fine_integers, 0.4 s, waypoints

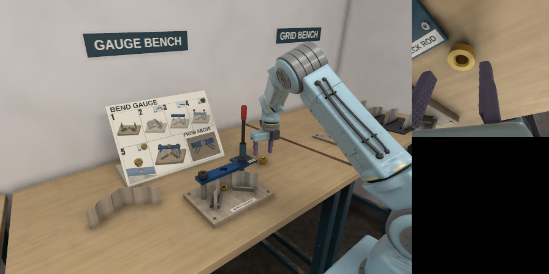R 586 -142 57, -1 1 -100, -27 -96 -1, 54. Camera -10 550 492, 77 -51 -39, -56 -83 -3
58592,-14167,5695,-31036,4251,236,5360

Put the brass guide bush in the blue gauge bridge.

58605,-13443,2540,-31043,4225,154,5360
